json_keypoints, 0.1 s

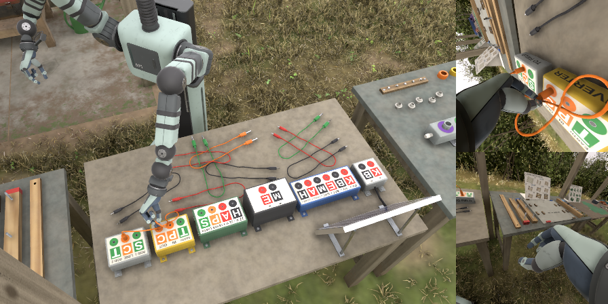R 352 -370 252, 6 54 -84, 99 -11 0, 14, tips 12 21 105, 13 58 105, 5 36 63, -9 34 56. L 639 333 96, 41 59 -70, -67 71 22, 0, tips 13 -34 105, 14 -45 106, 6 -37 53, -9 -36 47. Base. Camera 993 780 1238, -53 -25 -81, -43 90 0
{"right": {"points": [344.7, -434.0, 353.1, 335.0, -367.7, 252.1, 368.4, -371.5, 251.9], "thumb": [12.3, 20.8, 104.7], "index": [13.2, 57.5, 105.3], "middle": [5.0, 36.5, 62.7], "ring": [-8.6, 33.6, 55.8]}, "left": {"points": [590.2, 262.3, 179.0, 632.4, 340.5, 97.7, 645.7, 326.2, 93.3], "thumb": [12.8, -33.6, 104.6], "index": [13.6, -44.7, 105.8], "middle": [5.7, -37.4, 52.8], "ring": [-8.7, -36.0, 46.9]}, "base": [0.0, 0.0, 0.000]}

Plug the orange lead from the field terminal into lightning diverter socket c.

{"right": {"points": [344.5, -434.0, 353.6, 334.7, -367.6, 252.7, 368.4, -371.5, 252.6], "thumb": [12.1, 20.8, 104.7], "index": [13.0, 57.9, 105.3], "middle": [5.0, 36.4, 63.2], "ring": [-8.6, 34.3, 55.3]}, "left": {"points": [589.7, 261.6, 178.5, 630.5, 340.0, 96.7, 644.1, 325.3, 92.0], "thumb": [14.9, -51.4, 96.9], "index": [17.9, -26.7, 97.1], "middle": [5.7, -37.4, 52.7], "ring": [-8.7, -36.0, 46.8]}, "base": [-0.1, 0.1, 0.000]}
